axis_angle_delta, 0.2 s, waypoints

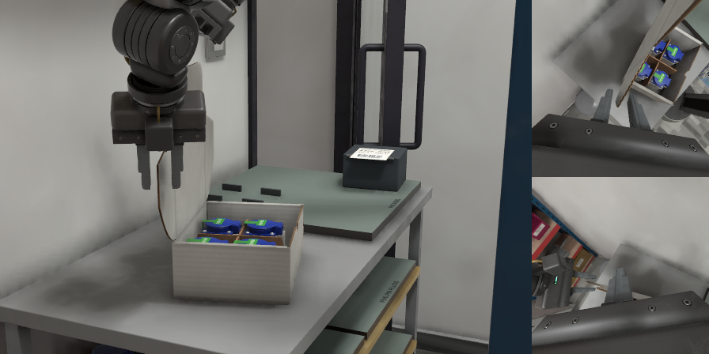R 729 53 323, 61 19 -77, 30 -95 0, 0. L 715 165 193, 7 -43 -90, -99 -14 0, 27. Base. Camera 573 1090 424, 1 -97 -24, -100 -1 0

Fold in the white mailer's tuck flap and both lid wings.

right position: -2.8 0.4 -0.9; rotation: 0.40 -0.88 0.24 0.1
left position: -1.0 0.0 0.0; rotation: -0.14 0.11 0.98 0.5; gripper: 0.0
base: 0.0 0.0 0.0
